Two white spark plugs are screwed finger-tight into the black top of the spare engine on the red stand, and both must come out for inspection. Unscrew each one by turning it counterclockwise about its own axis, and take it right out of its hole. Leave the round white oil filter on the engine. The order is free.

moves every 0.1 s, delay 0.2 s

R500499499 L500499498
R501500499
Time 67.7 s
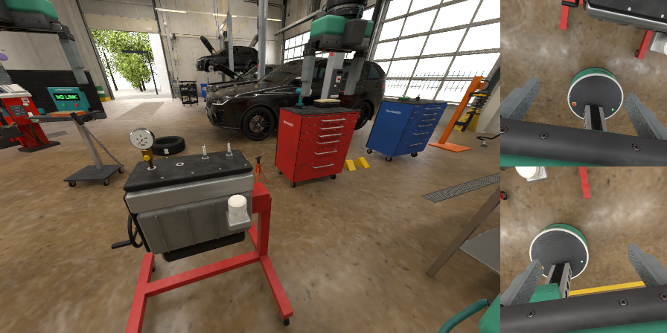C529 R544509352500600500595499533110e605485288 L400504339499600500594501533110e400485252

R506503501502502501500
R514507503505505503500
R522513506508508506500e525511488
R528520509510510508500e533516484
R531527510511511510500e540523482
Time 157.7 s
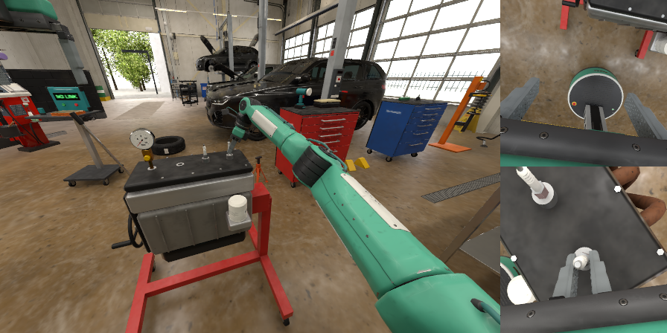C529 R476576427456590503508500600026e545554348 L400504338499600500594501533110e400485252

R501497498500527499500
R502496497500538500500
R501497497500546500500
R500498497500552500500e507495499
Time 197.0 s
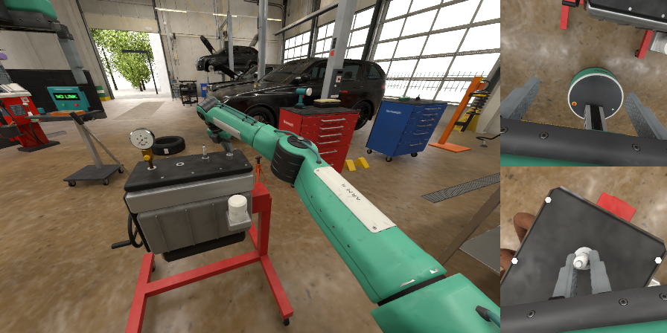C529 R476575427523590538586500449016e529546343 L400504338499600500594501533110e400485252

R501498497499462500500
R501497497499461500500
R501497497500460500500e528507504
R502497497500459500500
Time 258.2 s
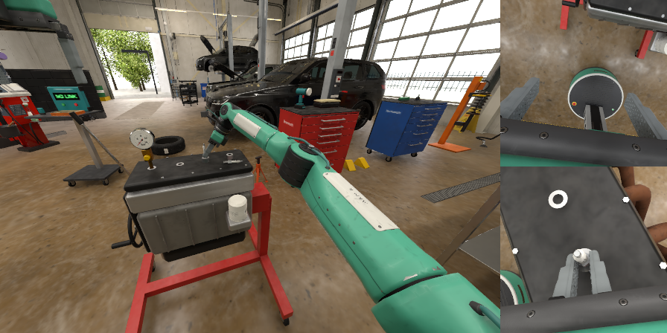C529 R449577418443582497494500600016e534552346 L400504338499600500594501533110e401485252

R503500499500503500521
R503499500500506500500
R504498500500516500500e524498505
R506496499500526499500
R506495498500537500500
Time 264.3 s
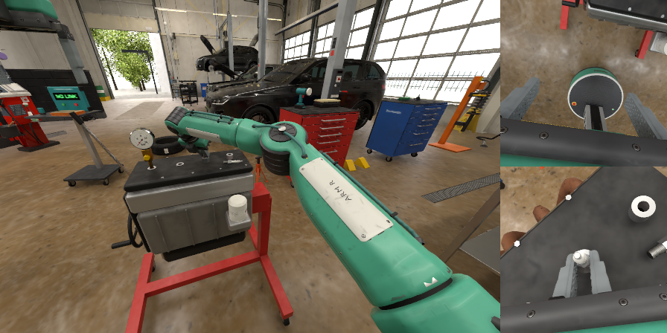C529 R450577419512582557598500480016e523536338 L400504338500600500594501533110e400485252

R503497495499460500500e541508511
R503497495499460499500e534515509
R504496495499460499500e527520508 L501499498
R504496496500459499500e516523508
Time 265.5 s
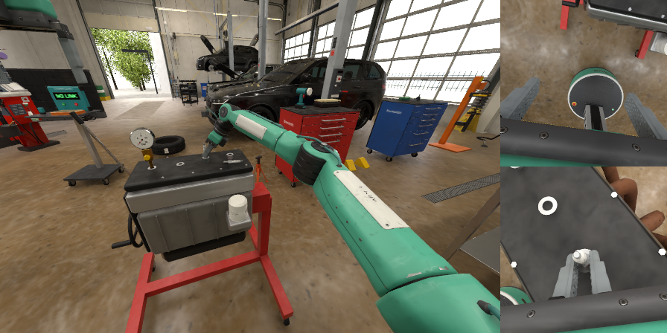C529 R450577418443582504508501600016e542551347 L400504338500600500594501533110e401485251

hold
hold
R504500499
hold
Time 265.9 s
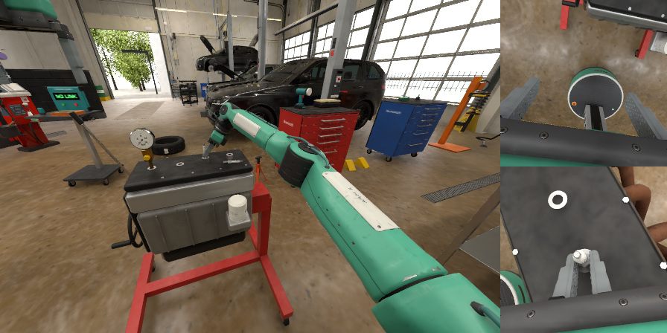C529 R449577418443582497494500600016e534551346 L400504338500600500594501533110e400485252

R503500499500500500521
R504500500500502500500
R504499500500506500500
R504497499500516500500
R504496497500526500500e537495506 L501499499
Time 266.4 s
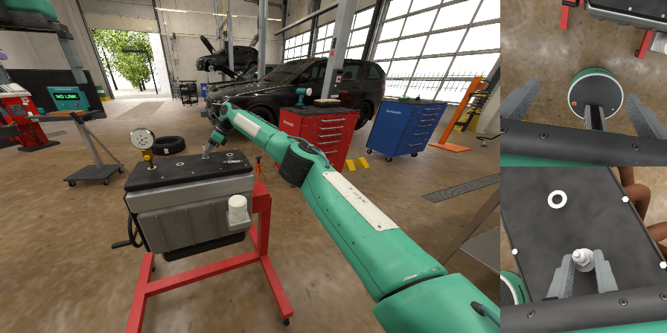C529 R450577419443582497495500600036e535551346 L400504338500600500594501533110e400485252

R504495496500536500500e537488503
R503495496500543500500e525480499
R500497496500546500500e507476496
R499499497500547500500e491474493
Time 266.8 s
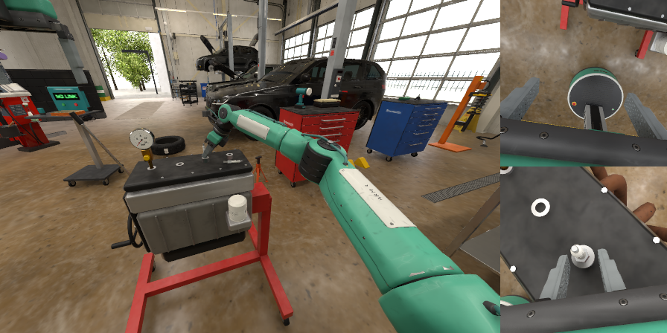C529 R451576418446582518531500595037e549548348 L400504338499600500594501533110e400485252

R498500497500549500500
R498500498500552500500
R498500499500554500500e442486485 L500499498
R498501500500554500500
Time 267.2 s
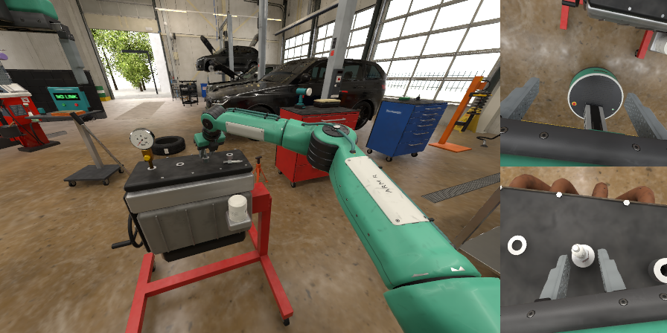C529 R451576418470582548584499554037e548537345 L400504338499600500594501533110e400485252

R499501501500548500500
R501503501500539500500
R503503501500527500463
R503502499500516500500
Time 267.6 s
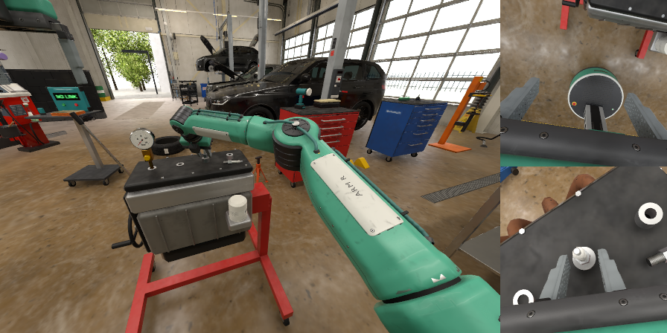C529 R450576418511582556598500481037e523535338 L400504338500600500594501533110e400485252

L503499499
R502500498500500500500
R501499498500493500500
R501498498500486500500e522491509
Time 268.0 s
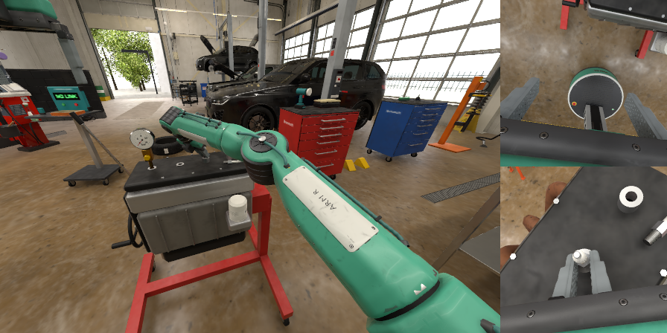C529 R450577419525582552590500456016e510540333 L400504338500600500594501533110e400485252

R501498497500478500500
R502497496500470500500
R502496496499464500500e550492515
R502496495499461500500e548498513
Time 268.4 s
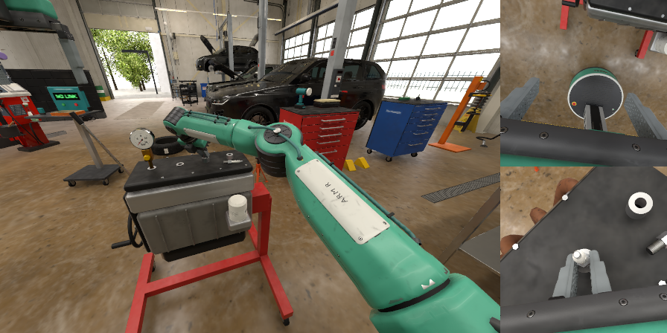C529 R450577419515582556596500474016e520536337 L400504338500600500594501533110e400485252

R502496495499460499500e543506511
R503495495500460499500e538513511 L501498498
R503495496500459500500e531518510
R504495496500459500500e523523509
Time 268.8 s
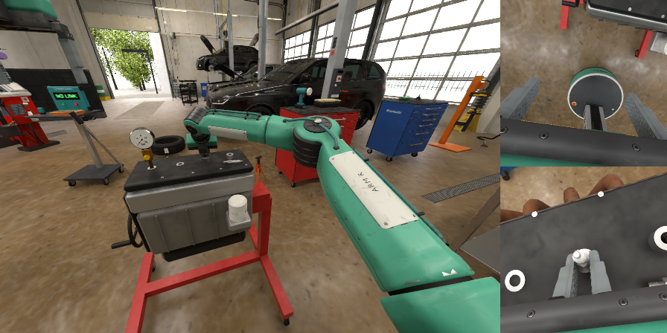C529 R450577418483582555596500529016e541534343 L400504338500600499594501533110e400485251

R504495496500460500500e513524507
R505495497500460500500e501524506
R504495498500460500500e488523503
R504496499501462500500e475518501 L501499497
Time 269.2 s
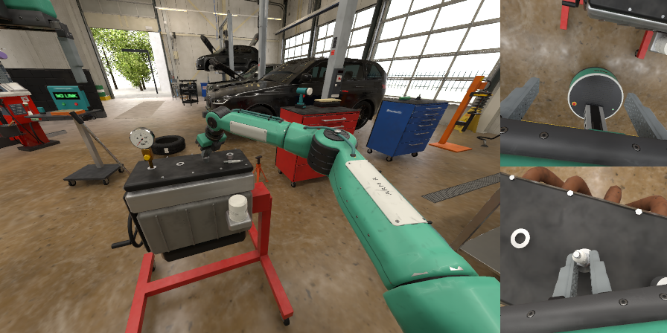C529 R450577418455582536563500578016e552543346 L400504338500600499594501533110e401485251

R503497499501467500500e464511498
R503498499501473500500
R503499499501482501500
R503499499500490501500 L502499499
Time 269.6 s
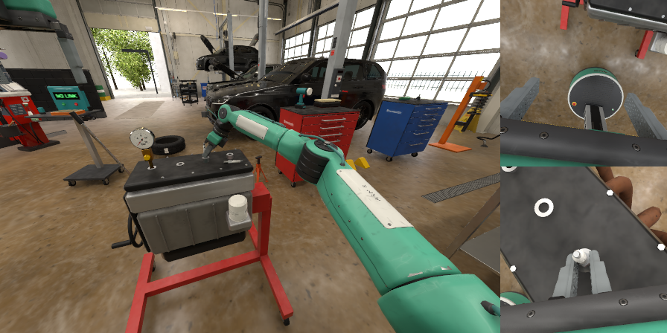C529 R450577418443582507513500599016e544550347 L400504338500600500594501533110e400485251

R503499499500497500521
R504499499500502500500 L502499499
R504498499500510500500 L502499499
R503497499500521500500
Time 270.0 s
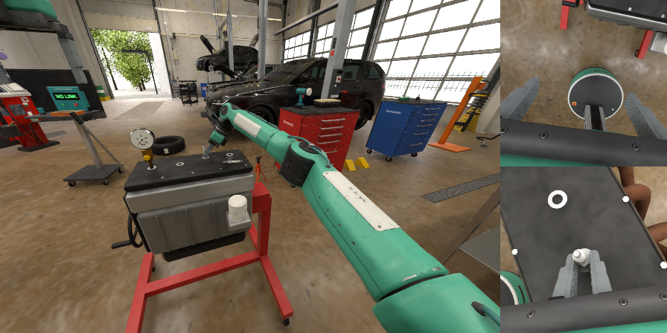C529 R450577418443582497495500600026e535551346 L400504338500600500594501533110e400485252

R503495497500531500500e535492505
R503495496500540500500e532483500
R502496496500545500500e517476497
R500498496500547500500e500474494
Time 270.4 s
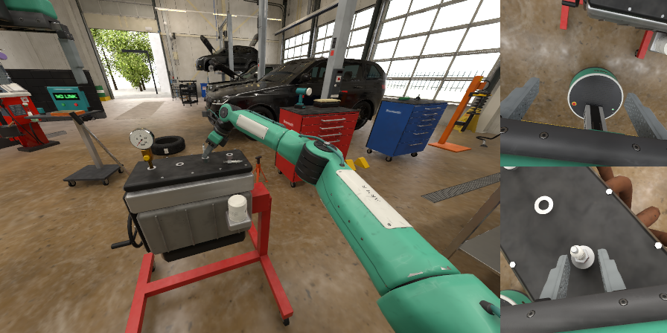C529 R451576418444582513523500597037e547549348 L400504338499600500594501533110e400485252

R498499497500548500500e482474492
R498500498499551500500
R498500499499553500500e449482486
R498501499500554500500 L500499498
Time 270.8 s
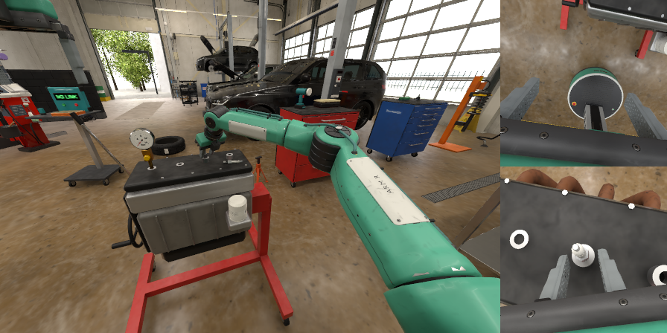C529 R451576417465582546579500561037e550538346 L400504338499600500594501533110e400485252

R499501500501552500500 L500499498
R500502501500544500500
R502503502500534499463
R502503500500521500500
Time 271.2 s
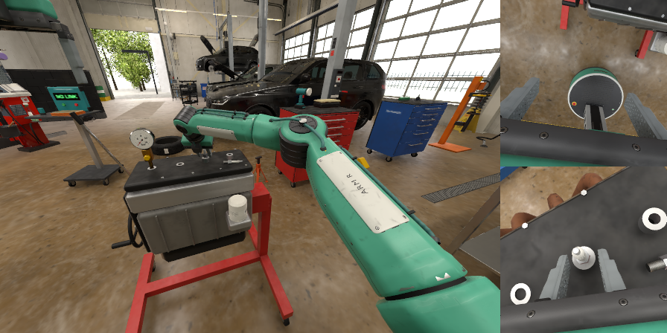C529 R450576418506582557599500489037e527534339 L400504338499600500594501533110e400485252

R502502498500510500500 L502499499
hold
R502500499499497500500
R501499498499489500500
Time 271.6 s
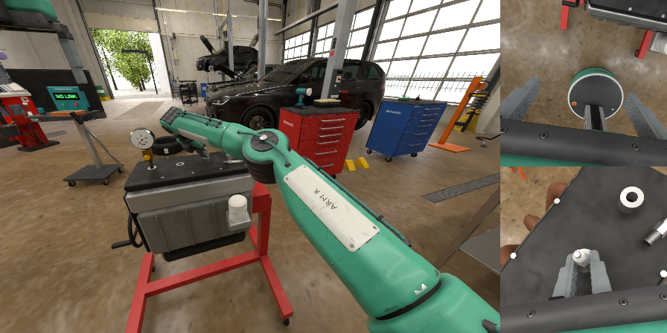C529 R450577419525582552590500456016e510540333 L400504338500600500594501533110e400485252

R501498497500482500500e531488512
R501497497500474500500
R502496496499467500500e547489515
R502496496499462500500e550494514
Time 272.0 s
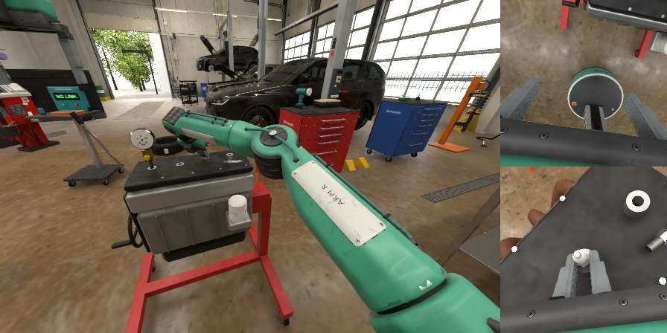C529 R450577419518582555595500469016e517537336 L400504338500600500594501533110e400485252

R502496495499460500500e547502513
R503496495500460500500e541508512
R503495496500460500500
R504495496500460499500
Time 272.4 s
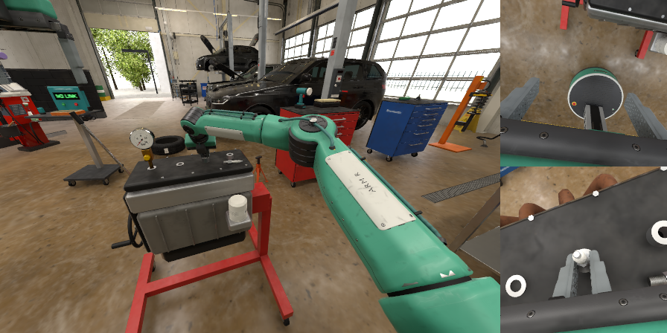C529 R450577418487582556598500522016e539534342 L400504338500600500594501533110e400485251

R504495496500459499500
R504495497500459500500
R504495497500460500500e494522505 L501498497
R504496498500462500500e480518503
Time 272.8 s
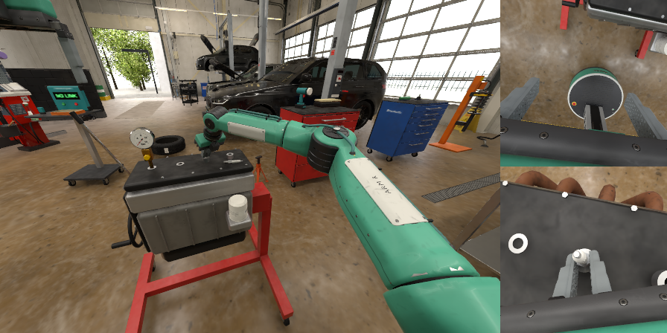C529 R450577418458582539568500573016e552541346 L400504338500600499594501533110e401485251

R504497499500464500500e468514499
R503498499501469500500
R502498499501477501500
R503499499500486501500
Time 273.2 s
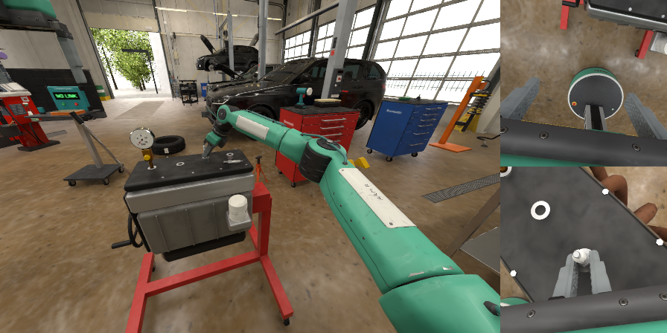C529 R450577418444582510518501598016e546549347 L400504338500600500594501533110e400485251

R503499499500494500500
R503499499500498500500 L502499499
hold
hold
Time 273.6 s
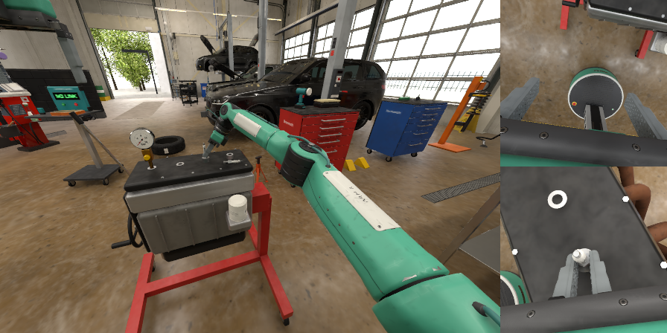C529 R449577418443582497494500600016e534550346 L400503338500600500594501533110e400485252

hold
R503499499500503500521
R504498500500507500500
R505497499500516500500
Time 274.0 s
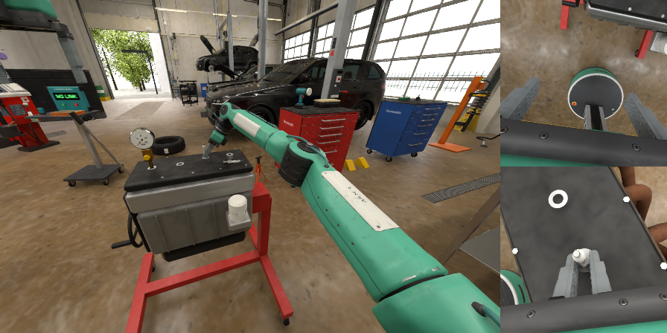C529 R449577418443582496494500600016e534550346 L400503338500600500594501533110e400485252

R504496498500526500500
R503495496500536500500e535487503
R502496496500543500500e525477498
R501497496500546500500
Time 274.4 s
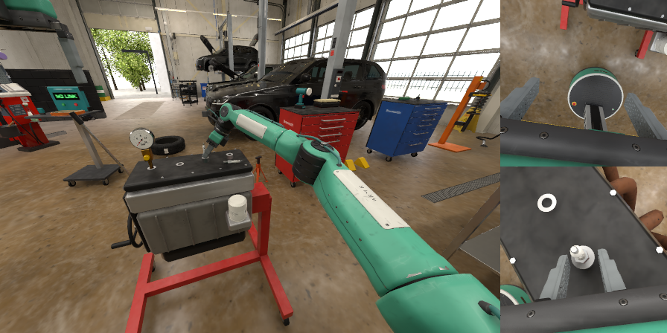C529 R451576418444582509517500599037e545550348 L400503338499600500594501533110e400485252

R499499497500547500500 L500500499
R498500497500549500500
R498500498500552500500e457477487 L500500499
R498499499500554500500
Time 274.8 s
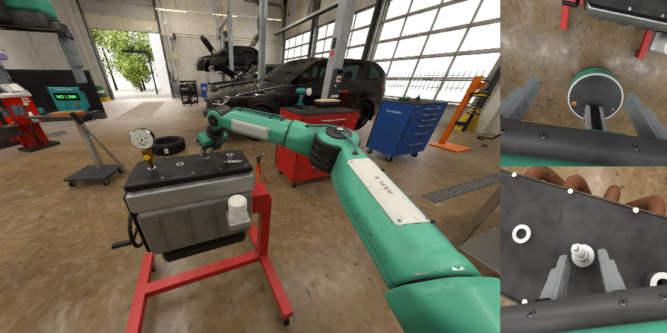C529 R451575418461582542573500568037e551539346 L400503338499600500594501533110e400485252

R498500500500553500500
R499502501500548500500
R501504502500540500500
R502503501500528500463
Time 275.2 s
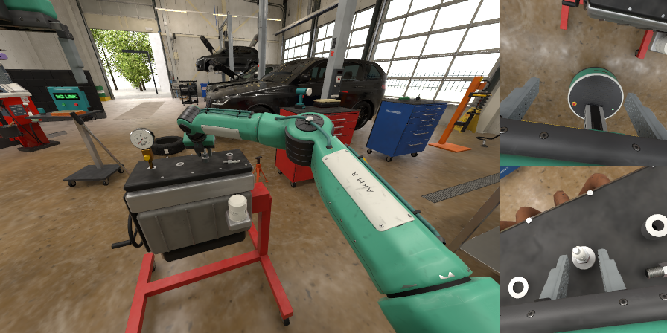C529 R450576418501582557600500498037e530533340 L400503338499600500594501533110e400485252

R503502499499515500500
hold
R502500498500500500500
R501499498500494500500e509495503 L502499499
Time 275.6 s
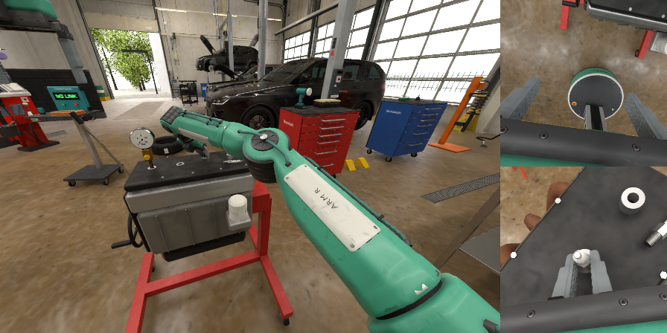C529 R450577419525582552590500457016e510539333 L400504338500600500594501533110e400485252

R501499497500486500500
R501498497500477500500
R501497496499470500500
R502496495499464500500e549491514
